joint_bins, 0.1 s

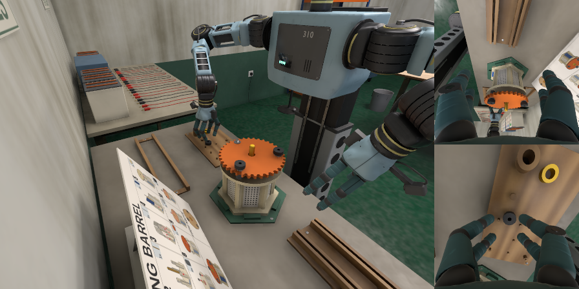R joints 78 66 -111 128 -115 68 51, 333 -224 65, 1 0 -100, -95 -31 -1, 38, tips 19 -27 131, 19 27 131, -19 27 131, -19 -27 131. L joints 84 109 -91 130 -71 71 26, 318 330 215, 7 -42 -91, 98 17 0, 112, tips 19 66 131, 19 -66 131, -19 -66 131, -19 66 131. Torso joints 736. Base. Camera 704 511 538, -42 -73 -54, -86 50 -1

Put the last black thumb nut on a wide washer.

129 126 123 126 126 125 117 87 128 128 128 128 128 128 128 128 128 128 128 128 128 128 128 128 128 128 128 255 128 128 128 128 128 128 128 128 128 128 128 128 128 128 128 128
